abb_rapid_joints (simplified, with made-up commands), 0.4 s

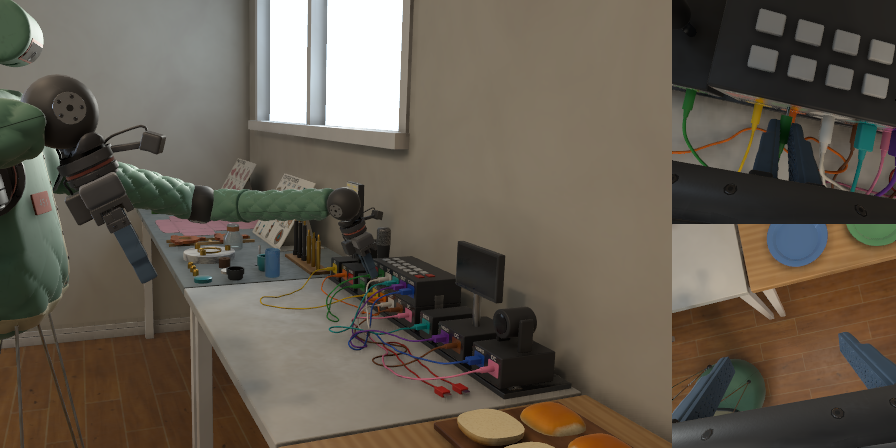R joints 102 116 -79 144 -83 83 -162, 394 -525 352, 41 8 -91, 20 -98 0, 110. L joints 64 47 -65 97 53 -83 56, 897 306 119, 41 8 -91, 20 -98 0, 10. Torso joints 634. Base. Camera 498 -1392 549, 17 97 -17, 99 -17 2
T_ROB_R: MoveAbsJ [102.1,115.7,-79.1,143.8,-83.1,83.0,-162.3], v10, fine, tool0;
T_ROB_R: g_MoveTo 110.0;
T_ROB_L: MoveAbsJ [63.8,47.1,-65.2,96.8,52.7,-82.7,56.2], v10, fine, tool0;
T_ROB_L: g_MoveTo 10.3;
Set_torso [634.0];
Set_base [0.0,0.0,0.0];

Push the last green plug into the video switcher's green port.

T_ROB_R: MoveAbsJ [102.0,115.5,-79.1,143.8,-83.2,83.0,-162.2], v10, fine, tool0;
T_ROB_L: MoveAbsJ [64.2,46.3,-65.0,94.7,52.7,-82.3,55.0], v30, fine, tool0;
T_ROB_L: g_MoveTo 0.3;
